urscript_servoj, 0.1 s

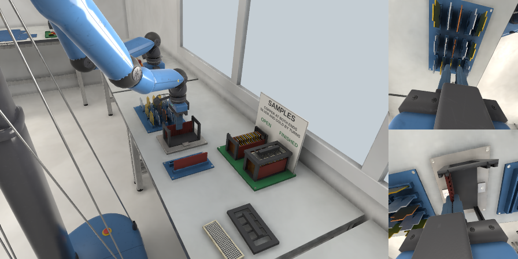R joints -38 28 46 0 -74 38, 474 93 862, 0 0 -100, 1 -100 0, 6. L joints 19 6 94 0 -100 -109, 452 344 947, 0 0 -100, -100 -1 0, 16. Torso joints 845. Base. Camera 122 -825 1478, 36 76 -54, 91 -41 2
servoj([-0.6656, 0.4967, 0.7964, -0.0005, -1.2926, 0.6599]) # right
rq_move(238) # right
servoj([0.3322, 0.1060, 1.6363, 0.0005, -1.7462, -1.8958]) # left
rq_move(212) # left
set_torso([0.845])
set_base([0.000, 0.000, 0.0000])

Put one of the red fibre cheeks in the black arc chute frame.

servoj([-0.6661, 0.4960, 0.7977, 0.0001, -1.2932, 0.6606]) # right
rq_move(189) # right
set_base([0.000, 0.000, 0.0002])
